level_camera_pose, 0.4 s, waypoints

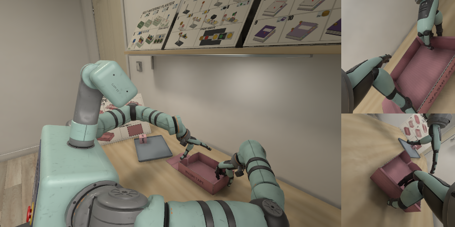R 212 523 637, 0 100 0, -64 0 77, 21, tips 13 16 105, 13 63 105, 6 36 56. L 104 471 750, 1 100 1, -90 1 -44, 81, tips 13 31 89, 23 -121 81, 3 -126 89. Base. Camera 1314, -1 32 95, 100 2 0
R553631409500600500436500577021t500500500i500500500m500500500 L526618437501600501410501456081t500500500i500500500m500500500 B500500500

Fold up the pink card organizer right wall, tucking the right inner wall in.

R553631409500600500436500577024t500498500i500502500m499501507 L526618438501600500410501456081t500499501
